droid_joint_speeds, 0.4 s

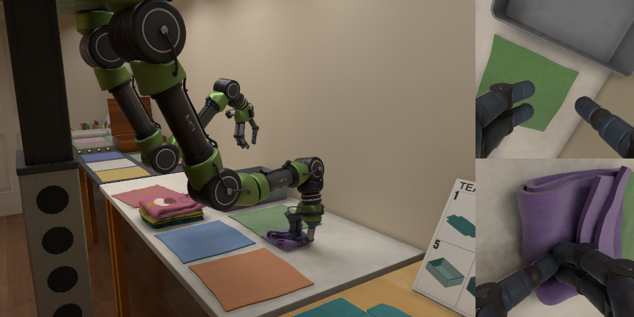R joints -12 18 75 -12 -96 -79, 568 -80 26, 0 46 -89, 0 89 46, 0, tips 0 -5 143, 12 7 145, -12 7 145. L joints 5 18 117 -9 -86 -167, 606 286 277, 17 0 -99, 92 35 16, 36, tips 0 27 146, 12 -26 147, -12 -26 147. Torso joints 678. Base. Camera -153 -1022 538, 47 86 -21, 88 -48 -3

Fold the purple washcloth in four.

[-0.08, 0.03, -0.01, -0.17, -0.07, 0.06, 0.79, 0.000, -0.033, 0.004, 0.000, 0.014, 0.000, 0.000, 0.020, -0.001, 0.00, 0.00, 0.00, 0.00, 0.00, 0.00, 0.71, 0.000, 0.000, 0.000, 0.000, 0.000, 0.000, 0.000, 0.000, 0.000, 0.000, 0.000, 0.000, 0.000]
